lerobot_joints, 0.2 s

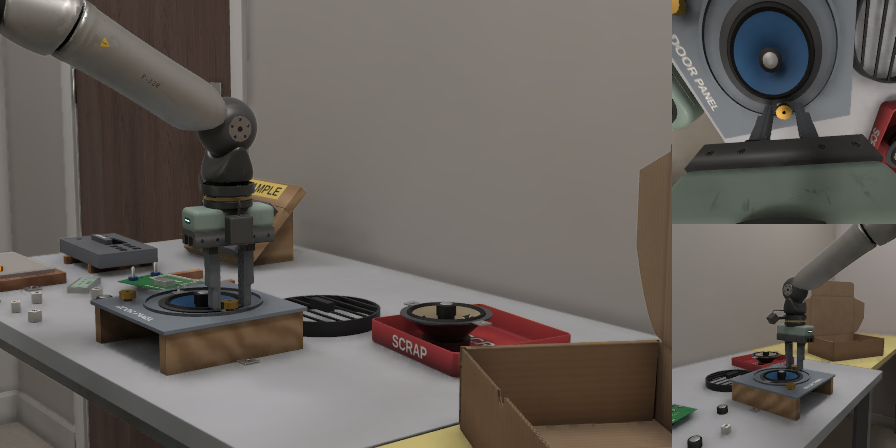R joints 24 5 19 117 -2 59 94, 434 -41 78, 0 0 -100, 99 -15 0, 32. Torso joints 361. Camera -320 -1270 408, 60 79 -16, 80 -60 0
{"j1.pos": 24.3, "j2.pos": 5.0, "j3.pos": 19.3, "j4.pos": 116.6, "j5.pos": -1.9, "j6.pos": 58.7, "j7.pos": 94.4, "grip.pos": 29, "t1.pos": 360.7}

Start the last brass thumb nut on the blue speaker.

{"j1.pos": 24.3, "j2.pos": 4.5, "j3.pos": 19.3, "j4.pos": 115.9, "j5.pos": -1.7, "j6.pos": 59.8, "j7.pos": 94.1, "grip.pos": 32, "t1.pos": 360.7}
